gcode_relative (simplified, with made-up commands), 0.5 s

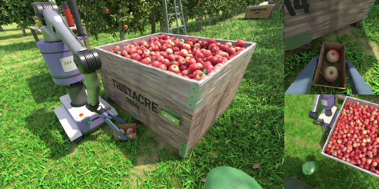R 532 177 63, 36 42 -83, 75 -66 -1, 128. Camera 1315 -258 1048, -64 54 -55, 67 74 -5

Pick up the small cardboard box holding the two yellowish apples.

G91 G1 X5.6 Y-6.8 Z94.6 A-0.1 B0.0 C-0.6 S126.0
